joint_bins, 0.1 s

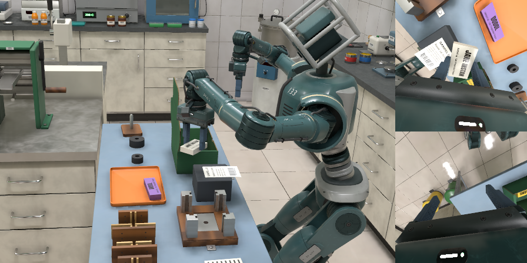R joints 99 73 -68 128 -68 112 -120, 310 -289 1038, 0 0 -100, 0 100 0, 110. L joints 108 54 -91 109 104 -100 -61, 420 239 1012, 0 1 -100, 89 -45 0, 49. Torso joints 329. Base. Camera 248 1721 1656, 10 -92 -37, -99 -13 4

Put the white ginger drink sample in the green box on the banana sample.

128 128 128 128 128 128 128 255 128 118 129 132 131 131 156 102 128 128 128 128
